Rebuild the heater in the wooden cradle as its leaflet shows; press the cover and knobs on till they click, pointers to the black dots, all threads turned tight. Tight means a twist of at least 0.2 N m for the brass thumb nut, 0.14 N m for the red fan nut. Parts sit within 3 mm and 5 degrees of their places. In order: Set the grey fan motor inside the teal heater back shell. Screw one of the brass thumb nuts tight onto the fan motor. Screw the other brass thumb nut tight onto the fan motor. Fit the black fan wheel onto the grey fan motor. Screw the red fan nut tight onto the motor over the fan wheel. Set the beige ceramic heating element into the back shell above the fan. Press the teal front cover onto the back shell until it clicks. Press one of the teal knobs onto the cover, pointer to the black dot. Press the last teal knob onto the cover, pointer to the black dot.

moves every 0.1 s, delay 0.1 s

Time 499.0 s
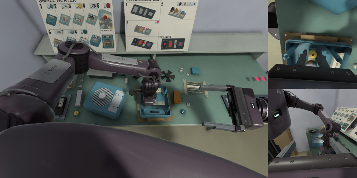C561 R553586285404521519519495598110e621570191 L519668320500600500476500597035e450573321

L499499499500442500500e500503499
L499499499500445500500e500502499
L498500499500466500500
L499500499500489499492
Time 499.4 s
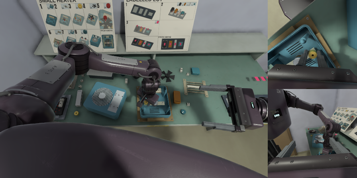C561 R553586285404521519519495598110e621570191 L519668320500600500413500549027e450574320

L499499499500498499500
hold
hold
L499499499500500500492
hold
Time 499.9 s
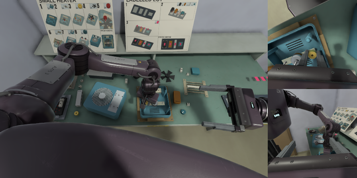C561 R553587285404521519519495598110e621570191 L519668320500600500411500545025e449574320

hold
L499499499500525500500
L499499499500550500500e507484505
L499499499500558500500
L499499499500559500500
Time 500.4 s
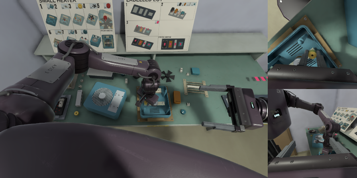C561 R553586285404521519519495598110e621570191 L519668320500600500433500574025e451570321

L499499499500559500500
L499499499500558500500e510482503
L499499499500559500500
L499499499500559500500
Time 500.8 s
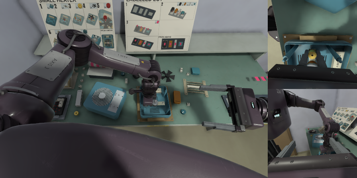C561 R553586285404521519519495598110e621570191 L519667320500600500516500599025e454563323

L499499499500559500500e511481501
L499499499500559500500
L499499499501558500500e515482499
L499499499501558499500
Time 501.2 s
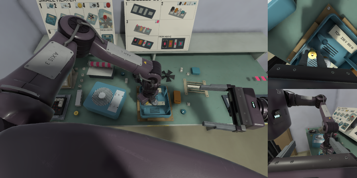C561 R553586284404521519519496598110e621570191 L519667320500600500588500548025e458554323

L499500499500559499500e515481497
L499500499500559500500
L498499499500558500500e511489497
L498500499500558500500e501499500
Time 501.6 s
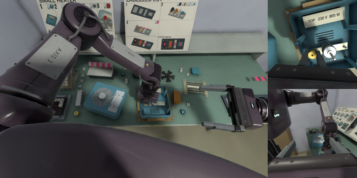C561 R553586285404521519519495598110e621570191 L519668320500600500592500462025e465547322

L498500499500559500500e500504500
L498500500500558500500e501500500
L498500500500558500500e502498500
L498500500500559499500e500501500
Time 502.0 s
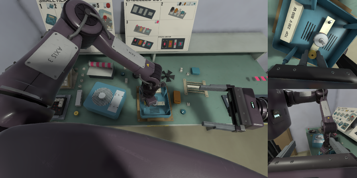C561 R553586285404521519519496598110e621570191 L519667320500600500528500404025e465546322

L499500500500559499500e500502500
L499500500500558500510e504498499
L499500500501558500509e501500500
L499500500501555500500
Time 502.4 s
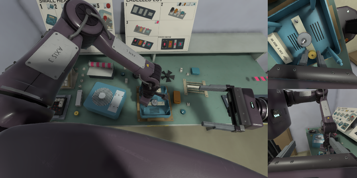C561 R553586285404521519519495598110e621570191 L519668320500600500434500425025e465545322

L499500500500534500500
L499499500500512500500
hold
hold
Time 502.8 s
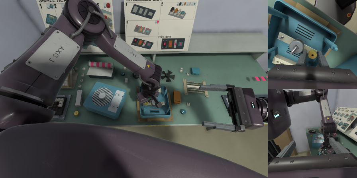C561 R553586285404521519519495598110e621570191 L519668320500600500409500458034e467543321

hold
hold
L500499499500475499500e485518505
L499499499500450499500
L497500500500442500500
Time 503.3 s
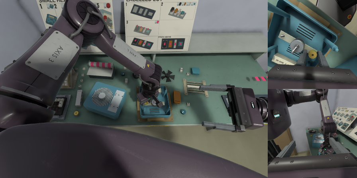C561 R553586285404521519519495598110e620570191 L519668320501600500423500436034e461549323

L499499500500442500500
L500499499500441500500
L499499499500441500500
L499500499500442500500
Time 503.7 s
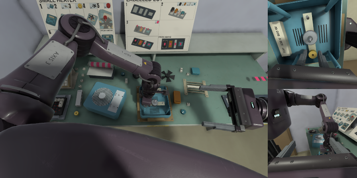C561 R553586285404521519519495598110e621570191 L519668320500600500502500400034e456558323

L499500499500442500500
L499500500500441500500
L499499499500441500500e495513498
L499499499500442500500
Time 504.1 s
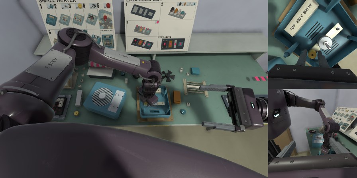C561 R553586285404521519519495598110e621570191 L519668320500600500572500431034e453565323

L499499499500442500500
L499500499500441500500e496514496
L499500500500441500500
L499500500500442500500e498510497
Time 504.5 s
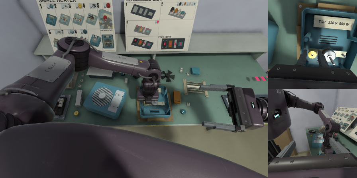C561 R553586285404521519519495598110e621570191 L519668320500600500597500524034e450572321

L499500499500442500500e501501500
L499499499500441500500e502499500
L499499499500441500500e502499500
L499499499500442500500e501500500
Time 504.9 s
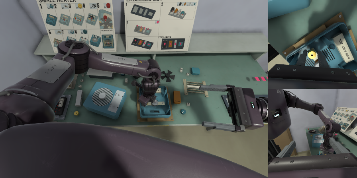C561 R553586285404521519519495598110e621570191 L519668320500600500552500586034e450573321

L499499499500442500500e501501500
L499499499499442500500e502500500
L499499499499441500492e501500500
L499499499500441500500e501499500
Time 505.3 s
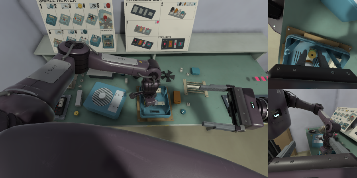C561 R553586285404521519519495598110e621570191 L519668320500600500466500594034e450572321

L499500499500446500500
L499500499500466500500
L498500499500488500492e501500500
L499499500
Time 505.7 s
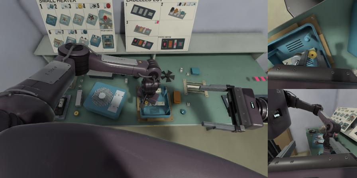C561 R553586285404521519519495598110e621570191 L519668320500600500411500545024e449574320

L499499500500501500492
hold
hold
L499499500501525499500
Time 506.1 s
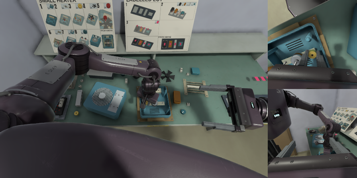C561 R553586285404521519519495598110e621570191 L519668320500600500411500545024e450573320

L499499500501550499500
L499499500500558500500
L499499499500558500500e509483504
L499499499500558500500
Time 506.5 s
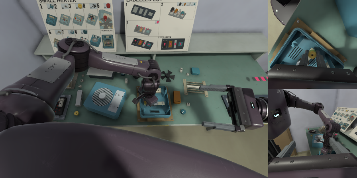C561 R553586285404521519519495598110e621570191 L519668320500600500452500588024e451570322

L499499499500558500500
L499499499501559500500e509480503
L499499499501559500500
L499499499500559500500
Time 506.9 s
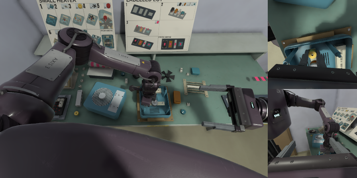C561 R553586285404521519519495598110e621570191 L519668320500600500538500593024e455562323

L499499499500558499500e513482500
Re501499502 L499499499500558499500
L499499499500559499500
L499499499501559499500e515480497
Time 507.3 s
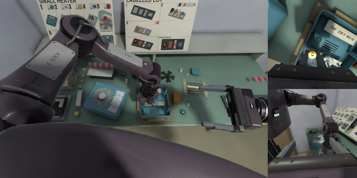C561 R553587285404521519519496598110e621570191 L519668320500600499598500517024e461552323

L499499499501559499500
L499499499500558500500e509490498
L499499499500558500500e504498499
L499499500500558500500e501500500
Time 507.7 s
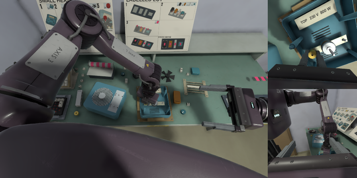C561 R553586285404521519519495598110e621570191 L519668320500600500582500442024e465546322

L499499500500559500500e501500500
L499499500500559500500e501500500
L499499500500558499500e500500500
L499499500500558499500e500500500
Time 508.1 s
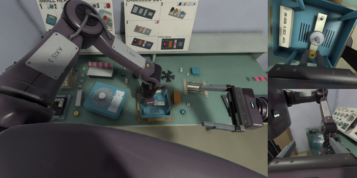C561 R553586285404521519519495598110e621570191 L519668320500600500506500400024e465546322

L499499500500559500511e501499500
L499499499500559500500e501500500
L499499499500555499500
L499500499500534500500
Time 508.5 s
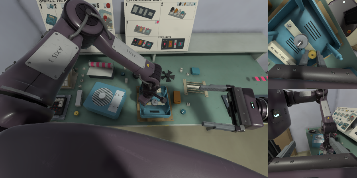C561 R553586285404521519519495598110e621570191 L519668320500600500419500441034e466544322

L499500499500512500500
hold
hold
hold
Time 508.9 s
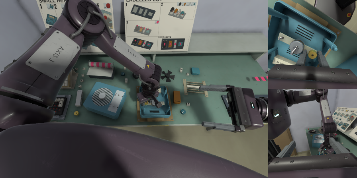C561 R553586285404521519519495598110e621570191 L519668320500600500409500458035e467544321

hold
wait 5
L500499499500475500500e486519505
L500499499500450500500
L497500500500442500500
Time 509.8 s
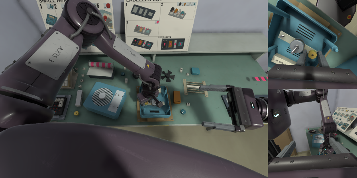C561 R553586285404521519519495598110e620570191 L519668320500600500416500445035e464547322

L498499500500442500500
L499499499500441500500
L500499499500441500500
L500500499500442500500
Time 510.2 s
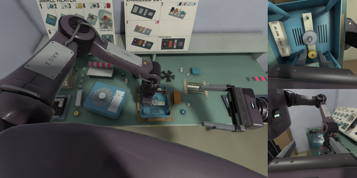C561 R553586285404521519519495598110e621570191 L519668320500600500502500400035e456558323

L499500499500442500500
L498500499500442500500
L499499499500441500500e497512498
L499499499500441501500
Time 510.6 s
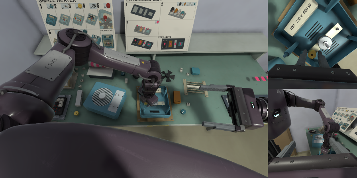C561 R553586285404521519519495598110e621570191 L519668320501600500579499439035e452566322

L500499499500442500500
L499500499500442500500
L498500500500441500500
L498500500500441500500e499509497
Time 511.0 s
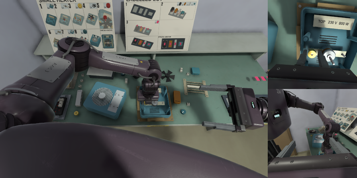C561 R553586285404521519519495598110e621570191 L519667320500600500597500524035e450573321

L499500499500442500500e503498500
L500499499500442500500e503499500
L500499499500441500500e502500500
L499499499500441500500e501500500
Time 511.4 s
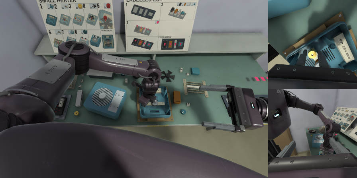C561 R553586285404521519519495598110e621570191 L519668320500600500552500585035e450573320

L499499499500442500500e501500500
L498500499499442500500e501499500
L498500499499441500492e500500500
L499499500500441500500e501500500
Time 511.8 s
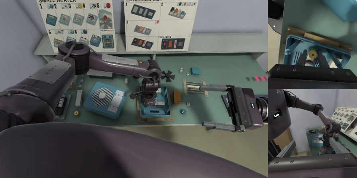C561 R553586285404521519519495598110e621570191 L519668320500600500455500590035e450573320

L499499499500446500500e500503499
L499499499500466500500
L499500499500488500492
hold
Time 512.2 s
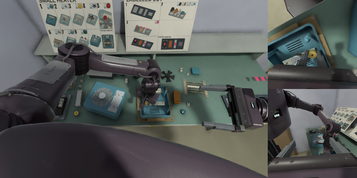C561 R553586285404521519519495598110e621570191 L519668320500600500411500546027e449574320

hold
hold
L500499500500500499492
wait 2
L499499499500525500500
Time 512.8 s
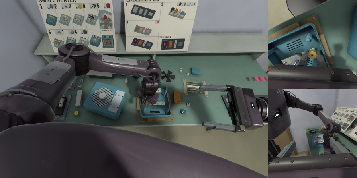C561 R553586285404521519519495598110e621570191 L519668320500600500411500545025e450574320

L499499499500550500500
L499499499500558500500e507483505
L499499499501559499500
L499499499501559499500
